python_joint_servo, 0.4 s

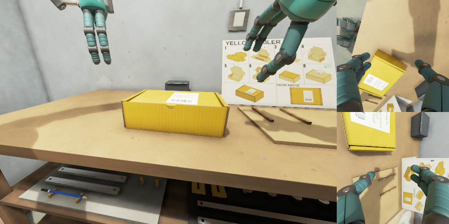R joints 96 68 -52 132 60 -87 80, 525 -125 172, 64 15 -76, 76 1 64, 79, tips 0 -49 146, 12 47 147, -12 48 147. L joints 140 77 -108 98 116 -79 -109, 524 245 176, 2 -5 -100, 89 46 -1, 99, tips 0 59 146, 12 -58 147, -12 -58 147. Torso joints 393. Base. Head 10 20. Camera 188 16 159, 93 16 -34, 17 -99 0
right.servo_j([1.674, 1.189, -0.900, 2.299, 1.042, -1.514, 1.395])
right.gripper.move(0.079)
right.move_thumb(0.000, -0.049, 0.146)
right.move_index(0.012, 0.047, 0.147)
right.move_middle(-0.012, 0.048, 0.147)
left.servo_j([2.443, 1.338, -1.878, 1.716, 2.023, -1.381, -1.903])
left.gripper.move(0.099)
left.move_thumb(0.000, 0.059, 0.146)
left.move_index(0.012, -0.058, 0.147)
left.move_middle(-0.012, -0.058, 0.147)
torso.move(0.393)
base.move(0.000, 0.000, 0.000)
head.move(0.173, 0.349)

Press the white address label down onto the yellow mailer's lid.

finish()
